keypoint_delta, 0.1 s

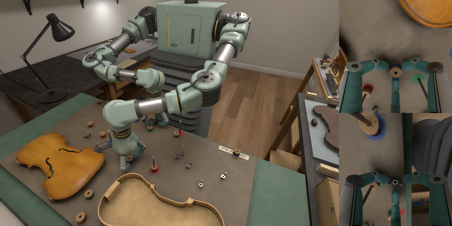R -67 548 614, 0 100 0, 91 0 42, 35, tips 0 -25 133, 22 13 132, -22 13 132. L -157 549 396, 0 100 0, -84 0 54, 33, tips 0 24 133, 21 -12 133, -22 -13 133. Base. Camera 1392, 0 62 78, 100 0 0

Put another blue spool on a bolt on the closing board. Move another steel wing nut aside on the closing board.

R501510500507500503492500496t500505500i496498500m504498500 L501503500507501495491501505t500500499i498501499m501501499 B500500500
